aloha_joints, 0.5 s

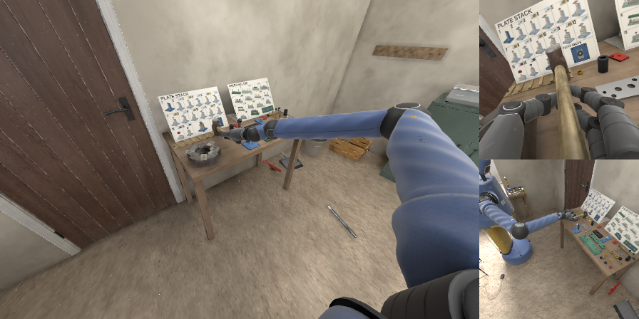R joints 92 49 -108 103 -9 -24 -147, 1004 -150 885, 80 43 -41, 28 -88 -38, 4, tips 0 -10 173, 15 27 181, -15 5 174. Torso joints 551. Base. Head -14 38. Camera 143 -27 1378, 76 -19 -62, -24 -97 0
[1.610, 0.857, -1.888, 1.795, -0.151, -0.414, -2.574, 0.03, 0.000, -0.010, 0.173, 0.015, 0.027, 0.181, -0.015, 0.005, 0.174, 0.551, 0.000, 0.000, 0.000, -0.243, 0.664]

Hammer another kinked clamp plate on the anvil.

[1.555, 0.856, -1.902, 1.784, -0.037, -0.428, -2.649, 0.00, 0.000, 0.004, 0.165, 0.015, -0.005, 0.169, -0.015, -0.002, 0.170, 0.552, 0.000, 0.000, 0.000, -0.243, 0.664]
